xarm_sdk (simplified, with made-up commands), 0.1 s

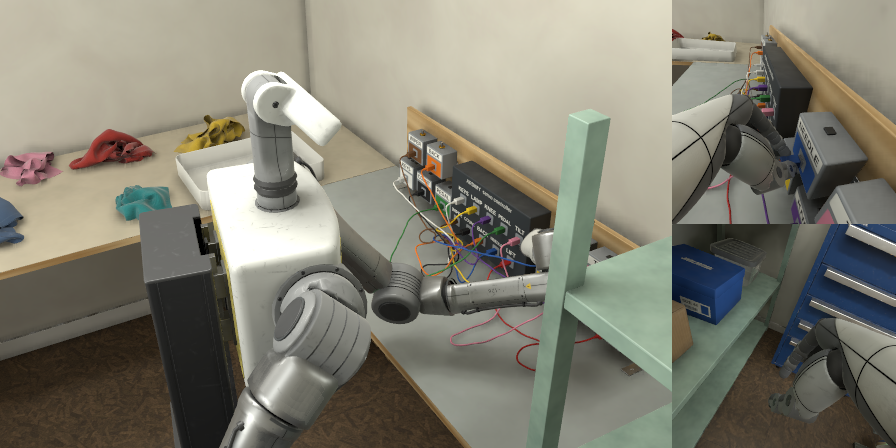R 232 -419 762, 26 5 -96, 17 -99 0, 12, tips 15 30 134, 16 71 135, 7 47 80, -11 43 71. L 698 217 980, 63 19 -76, 27 -96 -2, 0, tips 17 -40 133, 17 -63 135, 7 -48 68, -11 -46 60. Base. Camera -100 -979 1916, 20 83 -52, 96 -26 -4
right.set_servo_cartesian([232.5, -419.0, 762.1, -179.9, -15.4, 9.9])
right.set_gripper_position(101)
right.move_thumb(15.3, 30.4, 134.1)
right.move_index(16.3, 71.1, 135.2)
right.move_middle(7.0, 46.9, 80.5)
right.move_ring(-10.7, 43.4, 71.5)
left.set_servo_cartesian([698.0, 217.2, 980.2, -178.4, -40.9, 14.7])
left.set_gripper_position(0)
left.move_thumb(16.9, -40.0, 132.7)
left.move_index(17.1, -63.1, 134.7)
left.move_middle(7.3, -48.2, 67.8)
left.move_ring(-11.2, -46.4, 60.2)
base.move(0.0, 0.0, 0.0)

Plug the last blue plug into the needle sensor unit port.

right.set_servo_cartesian([233.4, -419.0, 761.8, -179.9, -15.3, 9.9])
right.set_gripper_position(100)
right.move_thumb(15.2, 30.2, 134.1)
right.move_index(15.6, 71.1, 135.3)
right.move_middle(6.9, 47.0, 80.7)
right.move_ring(-10.7, 43.0, 70.8)
left.set_servo_cartesian([706.3, 218.3, 979.4, -178.6, -41.0, 14.7])
left.move_thumb(21.0, -75.0, 115.7)
left.move_index(24.4, -27.4, 115.3)
left.move_middle(7.3, -48.2, 67.7)
left.move_ring(-11.1, -45.9, 60.3)
base.move(0.1, -0.1, 0.0)
